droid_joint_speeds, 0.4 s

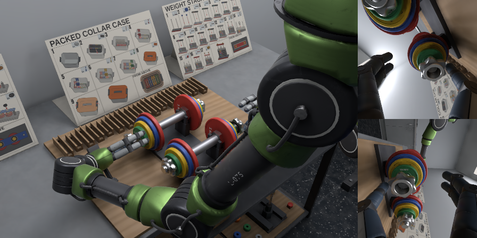R joints 23 3 87 51 -103 -112, 456 -153 125, -1 100 2, -15 -3 99, 105, tips 0 -66 144, 12 56 147, -12 55 147. L joints 19 18 64 62 -78 -142, 582 157 115, 0 -100 0, 66 0 -75, 104, tips 0 66 144, 12 -56 147, -12 -56 147. Torso joints 650. Base. Camera -108 629 870, 57 -53 -62, -66 -75 4

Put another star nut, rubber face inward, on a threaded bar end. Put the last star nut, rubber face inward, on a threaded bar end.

[0.00, 0.00, 0.02, -0.01, 0.00, 0.01, 0.20, 0.000, 0.032, 0.007, 0.000, 0.000, 0.000, 0.000, 0.000, 0.000, 0.00, 0.00, 0.01, 0.00, 0.00, 0.00, 0.20, 0.000, -0.031, 0.006, 0.000, 0.000, 0.000, 0.000, 0.000, 0.000, 0.000, 0.000, 0.000, 0.000]
